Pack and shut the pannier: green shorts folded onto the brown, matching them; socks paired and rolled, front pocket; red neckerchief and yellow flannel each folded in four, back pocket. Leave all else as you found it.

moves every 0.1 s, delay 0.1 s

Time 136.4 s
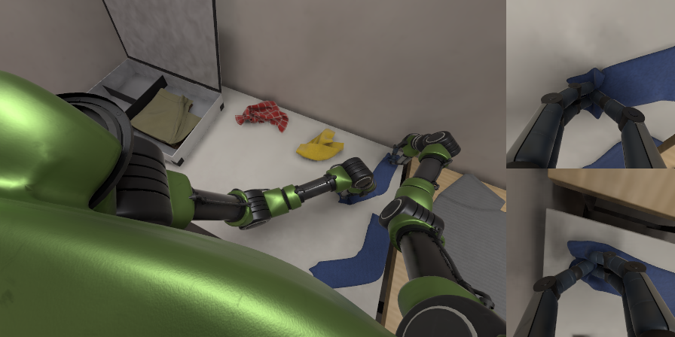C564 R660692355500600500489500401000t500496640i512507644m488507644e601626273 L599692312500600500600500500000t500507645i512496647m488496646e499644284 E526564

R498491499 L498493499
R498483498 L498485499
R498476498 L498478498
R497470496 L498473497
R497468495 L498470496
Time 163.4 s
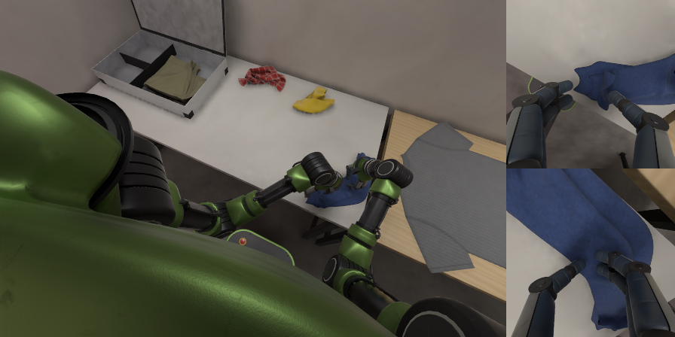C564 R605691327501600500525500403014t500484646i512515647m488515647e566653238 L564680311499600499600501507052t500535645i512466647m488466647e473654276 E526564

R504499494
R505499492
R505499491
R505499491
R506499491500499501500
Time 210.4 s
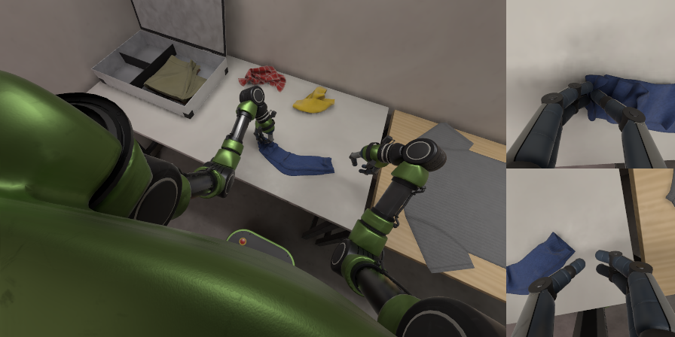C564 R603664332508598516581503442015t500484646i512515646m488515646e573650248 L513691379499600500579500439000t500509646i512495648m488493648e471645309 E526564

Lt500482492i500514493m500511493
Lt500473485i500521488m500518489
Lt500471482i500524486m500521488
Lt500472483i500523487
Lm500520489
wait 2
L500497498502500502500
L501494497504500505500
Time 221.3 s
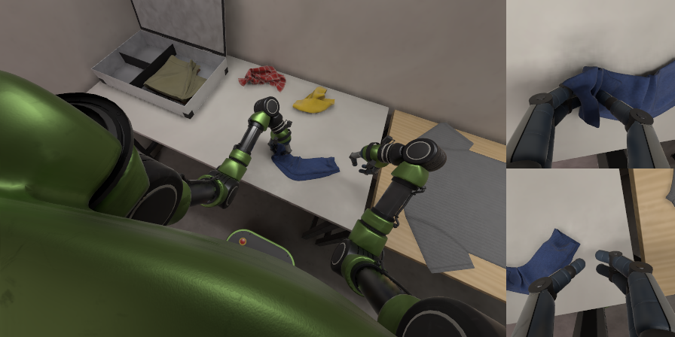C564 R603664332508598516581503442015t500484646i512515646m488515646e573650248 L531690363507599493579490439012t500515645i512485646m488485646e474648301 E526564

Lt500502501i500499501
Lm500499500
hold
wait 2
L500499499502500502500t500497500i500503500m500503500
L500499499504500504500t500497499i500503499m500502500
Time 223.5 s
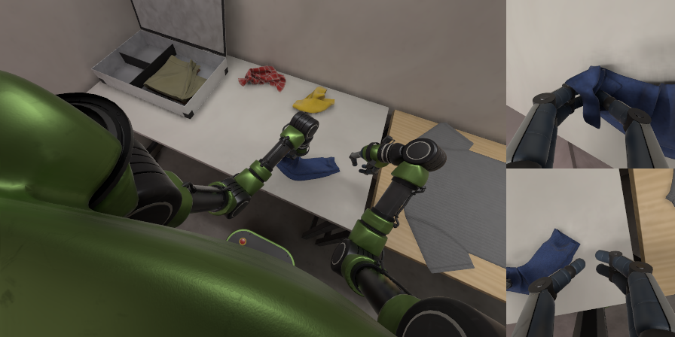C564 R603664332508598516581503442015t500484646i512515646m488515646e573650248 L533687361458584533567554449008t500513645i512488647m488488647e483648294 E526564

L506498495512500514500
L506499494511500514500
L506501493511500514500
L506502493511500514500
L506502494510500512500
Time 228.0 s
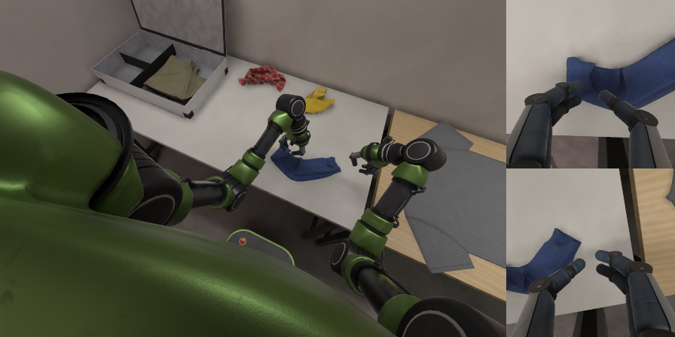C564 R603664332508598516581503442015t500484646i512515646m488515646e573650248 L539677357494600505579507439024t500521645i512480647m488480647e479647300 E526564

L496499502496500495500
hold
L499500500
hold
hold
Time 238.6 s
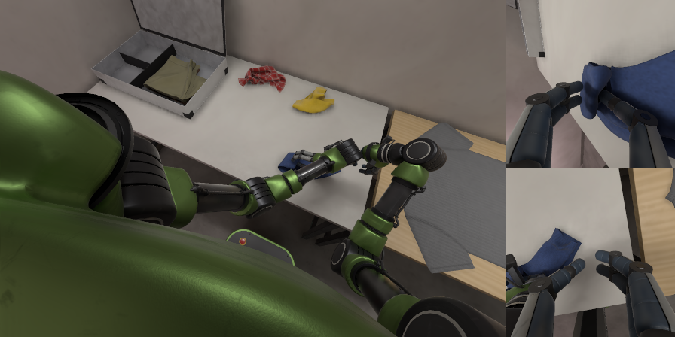C564 R603664332508598516581503442015t500484646i512515646m488515646e573650248 L549685348429559539551581472024t500521645i512480647m488480647e502640292 E526564

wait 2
L501496498498499497500
L504492497497499494500
L505489496494499490500
L503487497493500487500
L501487499491500485500
L498488500491501483500
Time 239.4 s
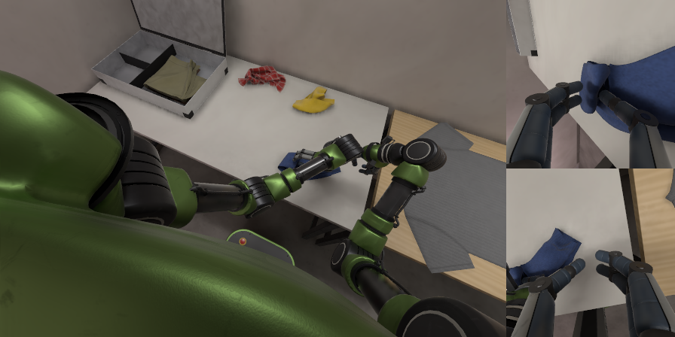C564 R603664332508598516581503442015t500484646i512515646m488515646e572650248 L551682347436569535560573467024t500521645i512480647m488480647e499642293 E526564

L497490501490501482500
L496491501490501482500
L495492501489501482500
L494493502489501482500
L493494503489501482500
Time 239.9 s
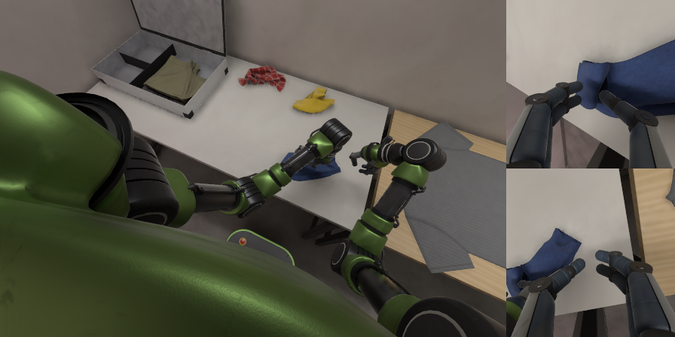C564 R603664332508598516581503442015t500484646i512515646m488515646e573650248 L551679347456587525575550457024t500521645i512480647m488480647e492645294 E526564

L492494504489501482500
L490494505489501482500
L487495506489501482500
L485496507489501482500
L484496507489501482500
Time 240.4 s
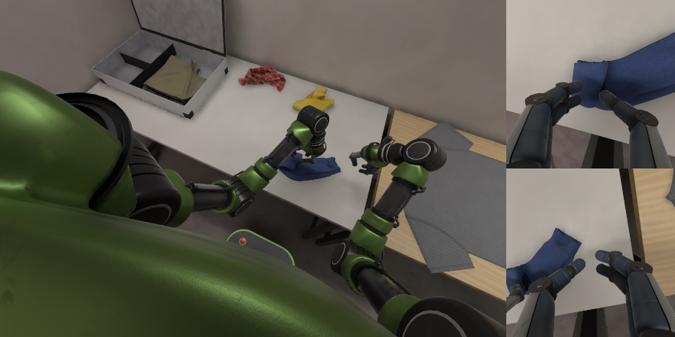C564 R603664332508598516581503442015t500484646i512515646m488515646e573650248 L548677349481598511584522450024t500521645i512480647m488480647e483647295 E526564

L484497508490501483500
L485497507491501485500
L487498506493501488500
L491499504495500491500
L494499502
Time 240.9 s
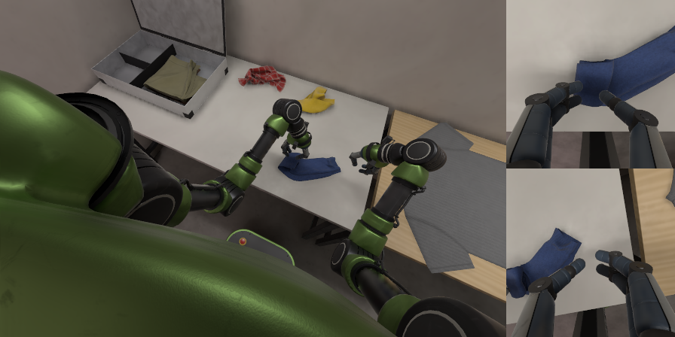C564 R603664332508598516581503442015t500484646i512515646m488515646e573650248 L543676351503600498585497448024t500521645i512480647m488480647e477649296 E526564

L497500501
hold
hold
hold
L496500500498501497500t500507500i500493500m500493500
L493502500496502494500
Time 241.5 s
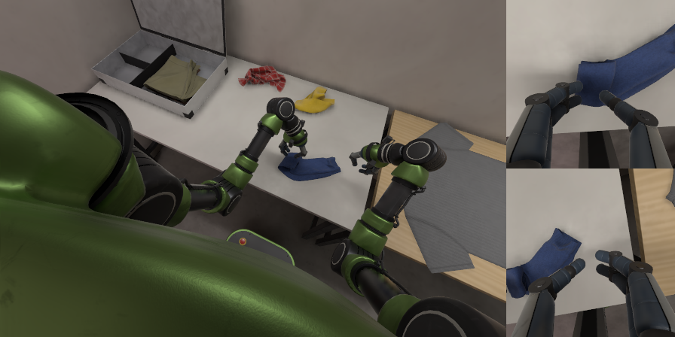C564 R603664332508598516581503442015t500484646i512515646m488515646e573650248 L542676352506600496585493448024t500521645i512480647m488480647e476649296 E526564

L490506501494503491500i500494500
L488510501492503488500
L489514502491504486500
L490518501490504485500
L494522500492503487500
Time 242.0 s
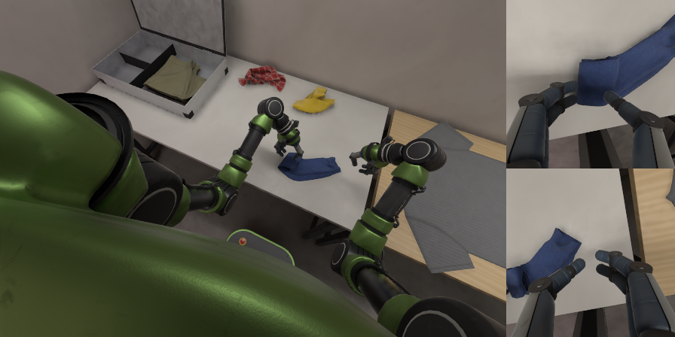C564 R603664332508598516581503442015t500484646i512515646m488515646e573650248 L539679352518598488582478447038t500528645i512473647m488473647e472650296 E526564

L496523499494502491500
L499521498496500494500
L500517498
L500511499499500498500
L499505499
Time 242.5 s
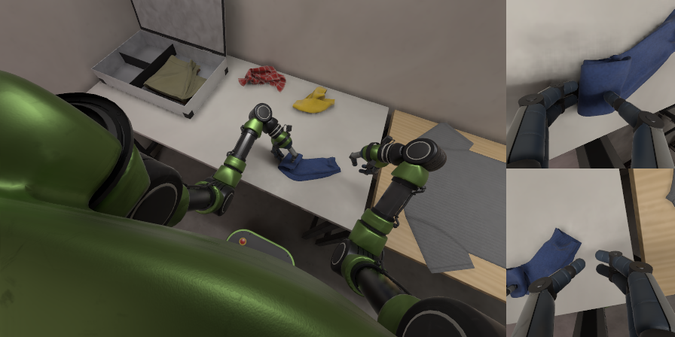C564 R603664332508598516581503442015t500484646i512515646m488515646e573650248 L538688352530593479576463447038t500528645i512473647m488473647e470650296 E526564

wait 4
L500500499
hold
hold
hold
L499500499
hold
hold
hold
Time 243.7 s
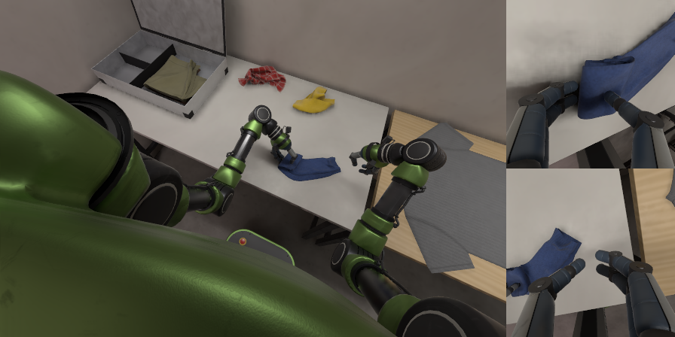C564 R603664332508598516581503442015t500484646i512515646m488515646e573650248 L537690352531593478576462447038t500528645i512473647m488473647e470650296 E526564

Lt500495500i500506500m500506500
Lt500489500i500512500m500512500
Lt500489500i500512500m500513500
Lt500489501i500511500m500508500
L500500500t500495500i500506499m500506499
Lt500495500i500504500
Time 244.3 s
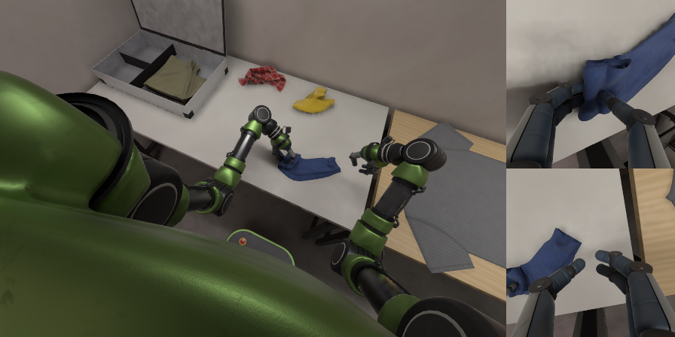C564 R603664332508598516581503442015t500484646i512515646m488515646e573650248 L537690352531593478576462447015t500517646i512485647m488485647e470650296 E526564

L500501500t500496498i500504499m500505499
Lt500493497i500506498m500506498
L500501499t500491496i500507497m500508497
Lm500507498
Li500506498
L499500499
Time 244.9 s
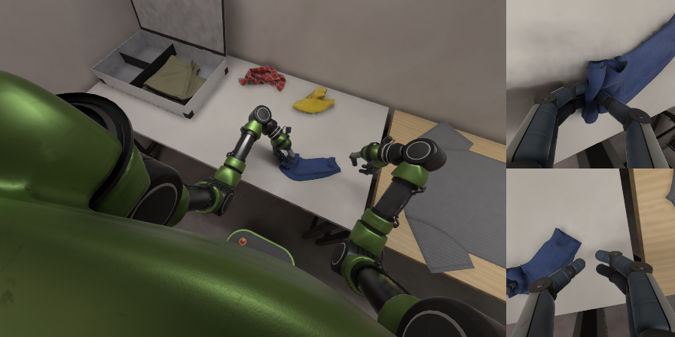C564 R603664332508598516581503442015t500484646i512515646m488515646e573650248 L538690352531593478576462447006t500513645i512490646m488490646e470650296 E526564

hold
L499501499
hold
L500500499m500505498
hold
Li500505498
L499500499
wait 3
L500500500
hold
hold
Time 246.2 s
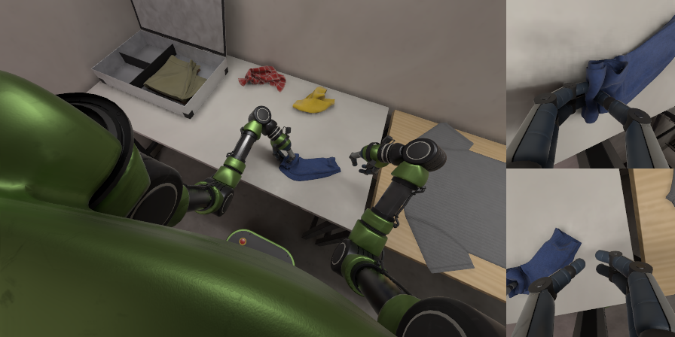C564 R603664332508598516581503442015t500484646i512515646m488515646e573650248 L538690352531593478576462447006t500513645i512490646m488490646e470650296 E526564

hold
L499501499
hold
L499500499
hold
L500500499
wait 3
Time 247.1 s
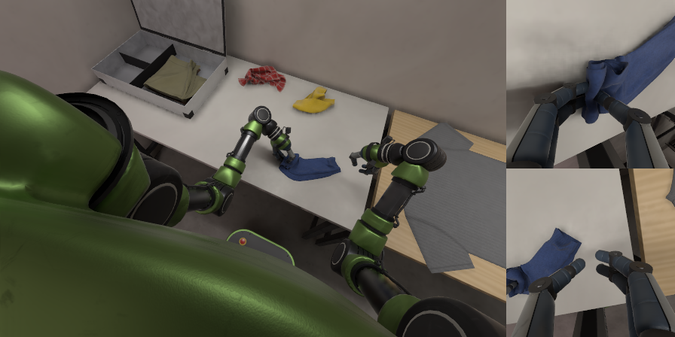C564 R603664332508598516581503442015t500484646i512515646m488515646e573650248 L538691352531593478576462447006t500513645i512490646m488490646e470650296 E526564

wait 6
L499501499
hold
hold
L500500499
hold
hold
L495497502
L490494505
L483493510501499501500
L477493514
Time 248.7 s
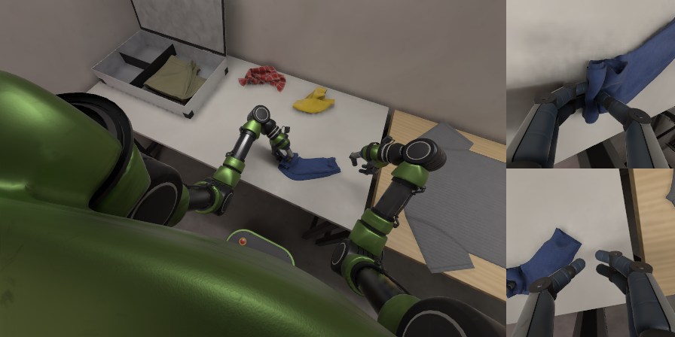C564 R603664332508598516581503442015t500484646i512515646m488515646e573650248 L536690353531593478576462447006t500513645i512490646m488490646e469650296 E526564

L472494517501499502500
L469495518502500502500
L467496519502500503500
L466497520502500503500
L468498519502500503500
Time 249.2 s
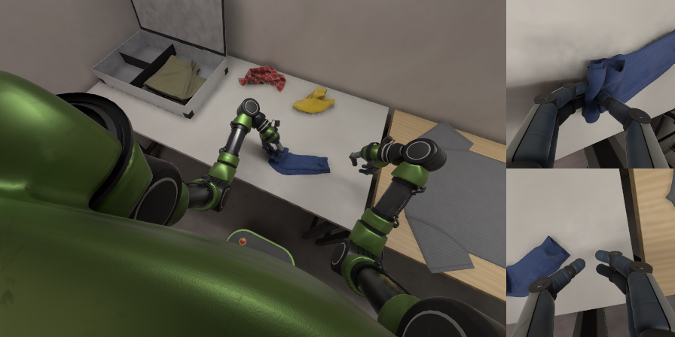C564 R603664332508598516581503442015t500484646i512515646m488515646e573650248 L524688360529594481577465447006t500513645i512490646m488490646e467650298 E526564

L471498517
L476499513501500502500
L482499510501500502500
L489499506
hold
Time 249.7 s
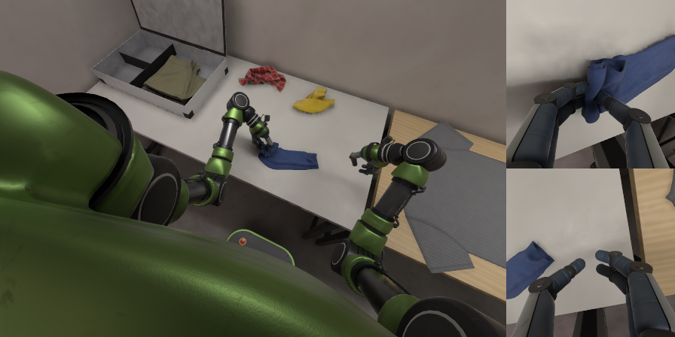C564 R603664332508598516581503442015t500484646i512515646m488515646e573650248 L513688367526595482578469446006t500513645i512490646m488490646e465649302 E526564

hold
hold
hold
L501497498502500502500
L502494498503499505500
L503491497505498508500
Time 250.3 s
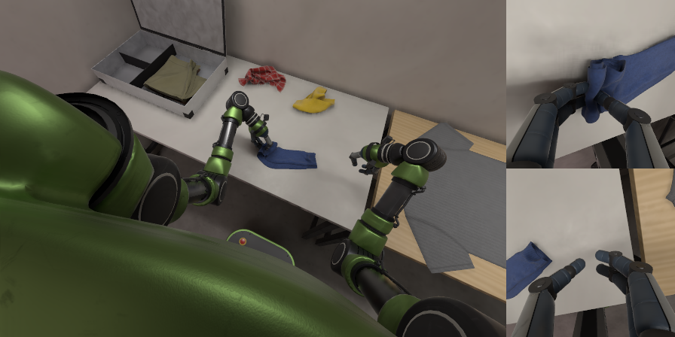C564 R603664332508598516581503442015t500484646i512515646m488515646e573650248 L513687367524596484579471446005t500513645i512490646m488490646e465649302 E526564

L505489496507497511500
L506488495509497513500
L508487494510496515500
L509487494510495515500
L510487494509494516500
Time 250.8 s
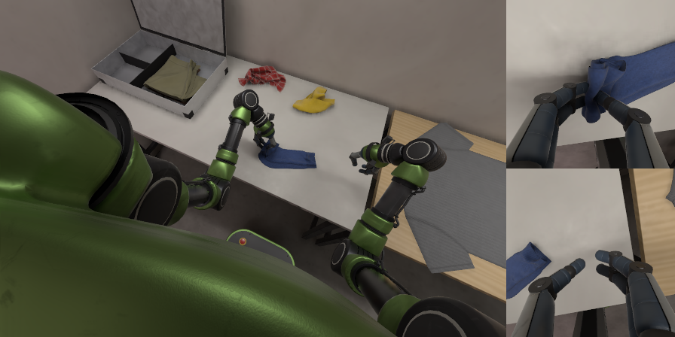C564 R603664332508598516581503442015t500484646i512515646m488515646e573650248 L515683366506600496585493448005t500512644i512490646m488490646e468650299 E526564

L511487494509494516500
L512487494509494516500
L512488494509494516500
L513490493509494515500i500506498
L513493493508494516500
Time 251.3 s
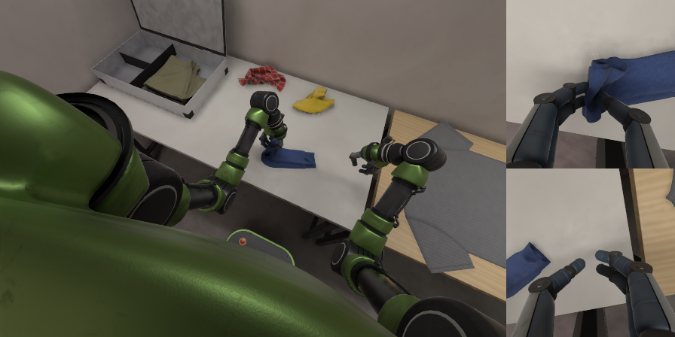C564 R603664332508598516581503442015t500484646i512515646m488515646e573650248 L520678364483598508588519456005t500512644i512490646m488490646e473650297 E526564

L514496493508494516500
L514498493507493516500
L515500493507493516500
L515501494507493517500
L516501494507494517500t500494498
